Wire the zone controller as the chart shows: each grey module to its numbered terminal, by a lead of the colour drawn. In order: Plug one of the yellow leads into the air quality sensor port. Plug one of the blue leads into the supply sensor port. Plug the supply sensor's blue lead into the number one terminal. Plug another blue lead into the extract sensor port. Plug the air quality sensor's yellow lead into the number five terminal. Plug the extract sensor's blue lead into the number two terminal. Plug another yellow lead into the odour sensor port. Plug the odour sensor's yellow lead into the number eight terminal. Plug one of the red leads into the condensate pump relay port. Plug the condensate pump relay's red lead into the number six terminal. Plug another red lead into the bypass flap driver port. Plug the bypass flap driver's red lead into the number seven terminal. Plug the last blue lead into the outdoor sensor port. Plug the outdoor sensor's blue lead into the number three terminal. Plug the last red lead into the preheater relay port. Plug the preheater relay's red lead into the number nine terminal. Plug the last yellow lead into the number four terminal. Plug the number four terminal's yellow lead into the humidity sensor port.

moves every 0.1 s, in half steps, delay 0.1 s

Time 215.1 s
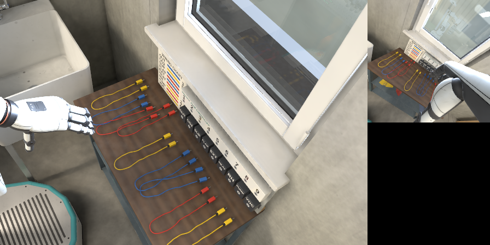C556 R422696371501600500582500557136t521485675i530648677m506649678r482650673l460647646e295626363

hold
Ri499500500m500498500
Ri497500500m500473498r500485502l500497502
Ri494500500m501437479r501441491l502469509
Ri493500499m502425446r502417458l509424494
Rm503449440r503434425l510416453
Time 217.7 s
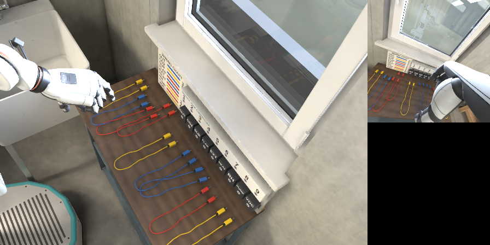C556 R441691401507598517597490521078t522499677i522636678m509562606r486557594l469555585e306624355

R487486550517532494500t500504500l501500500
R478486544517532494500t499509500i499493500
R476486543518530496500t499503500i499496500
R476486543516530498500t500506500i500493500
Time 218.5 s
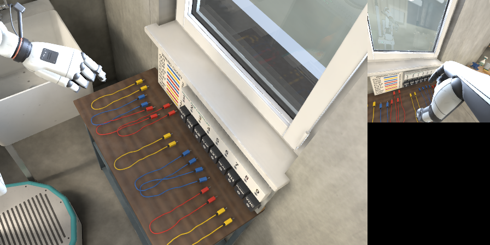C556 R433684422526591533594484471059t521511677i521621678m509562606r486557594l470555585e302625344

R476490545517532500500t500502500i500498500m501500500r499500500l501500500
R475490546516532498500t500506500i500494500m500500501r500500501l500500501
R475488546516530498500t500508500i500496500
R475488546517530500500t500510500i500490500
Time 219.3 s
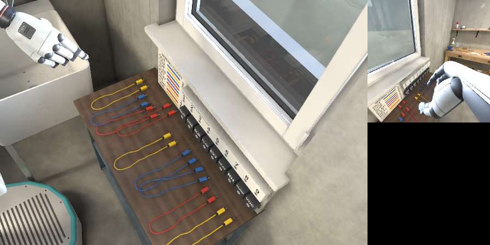C556 R423678442548580537568493427034t522528677i522606679m509562606r486557594l469556585e317623350

R475490546517530500500t500505500i500493500
R481494535513524500500t500505499
R491500516t500508498i500490498m500500498r500500498l501500499
R500502500501502504500t500502500i500498500m500501500r500500499l501500500
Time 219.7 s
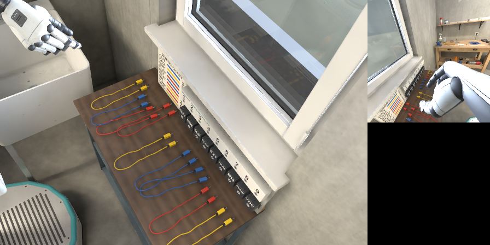C556 R420676450555576535555499416024t522535676i522598678m509562605r486557594l470556584e322622359

Rm500500501
Rr500500501
Ri499501500
hold
hold
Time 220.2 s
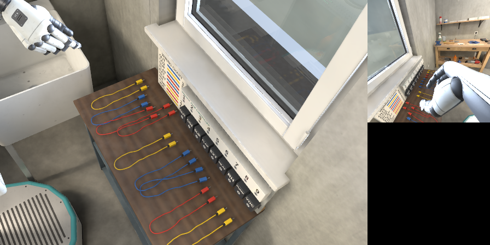C556 R420676450554576536555500417025t522535677i521599679m509562606r486557594l470556585e322622359

hold
hold
R500498496
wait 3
B503498500
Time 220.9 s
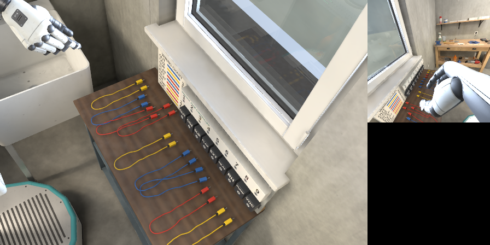C556 R420676449554576536555500417025t522535677i521599679m509562606r486557594l470556585e322622358

B511493500
B522485500
R506502500500500500500 B532477500
B540471500
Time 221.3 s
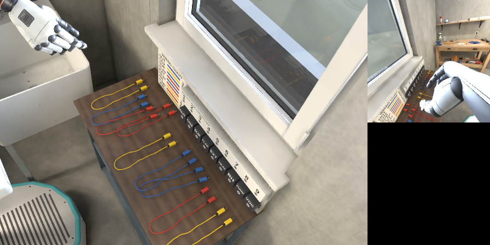C556 R430676449554576536555500417025t522534677i521599678m509562606r486557594l470556585e332622358

R504500499 B546467500
B550465499
B550465499
B547467500
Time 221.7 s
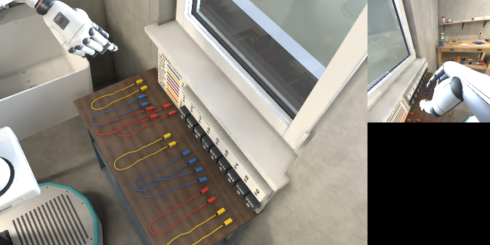C556 R457676449554576536555500416025t522534677i521599678m509562606r486557594l470556585e358622358

B541471500
B533476500
B523484500
B512492500
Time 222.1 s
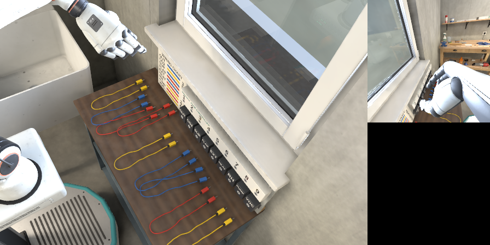C556 R475677448554576536555500417025t522535677i521599679m509562606r486557594l470556585e376622357

hold
hold
hold
hold
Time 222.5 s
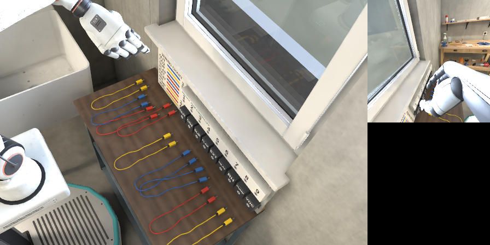C556 R475676448554576536555500417025t522535677i521599678m509562606r486557594l470556585e377622357

hold
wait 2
R499500498
R499506498e500508500
R501514497e500516500
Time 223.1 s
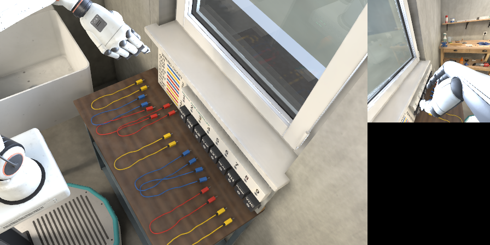C556 R475677448554576536555500416025t522535677i521599679m509562606r486557594l470556585e377623358

R501520497e500522500
R501526497e500528500
R499534498e500536500
R499540498e500540500
